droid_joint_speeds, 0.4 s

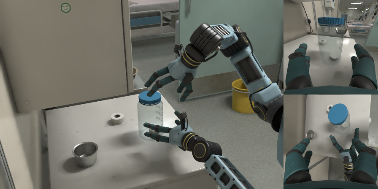R joints -21 147 57 91 -71 104 39, 468 -263 248, 36 -42 -83, -93 -7 -37, 104, tips 19 -60 131, 19 60 131, -19 60 131, -19 -60 131. L joints 76 -4 -79 82 -137 16 -59, 458 -319 91, 26 -96 -7, -97 -26 1, 112, tips 19 66 131, 19 -66 132, -19 -66 132, -19 66 131. Torso joints 485. Camera 780 525 675, -25 -85 -46, -95 30 -4

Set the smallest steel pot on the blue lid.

[-0.37, -0.12, -0.08, 0.31, -0.89, -0.49, -0.47, 0.07, 0.000, 0.000, 0.000, 0.000, 0.000, 0.000, 0.000, 0.000, 0.000, 0.000, 0.000, 0.000, -0.18, 0.25, 0.10, 0.42, -0.17, 0.16, 0.04, 0.00, 0.000, 0.000, 0.000, 0.000, 0.000, 0.000, 0.000, 0.000, 0.000, 0.000, 0.000, 0.000, -0.001]
